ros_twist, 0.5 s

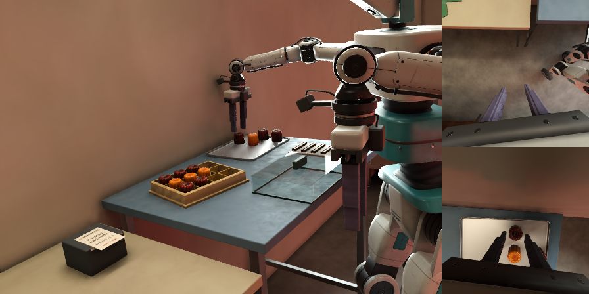R 470 -617 76, 6 -5 -100, -70 -71 -1, 50. L 363 490 169, 0 0 -100, -51 -86 0, 50. Base. Camera 598 1148 508, -2 -96 -28, -99 5 -10

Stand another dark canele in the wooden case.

right_twist: {linear: {x: 0.000, y: -0.004, z: -0.015}, angular: {x: 0.00, y: 0.00, z: 0.00}}
right_gripper: {position: 0.050}
left_twist: {linear: {x: 0.000, y: 0.000, z: 0.000}, angular: {x: 0.00, y: 0.00, z: 0.00}}
left_gripper: {position: 0.050}
cmd_vel: {linear: {x: 0.000, y: 0.000}, angular: {z: 0.000}}
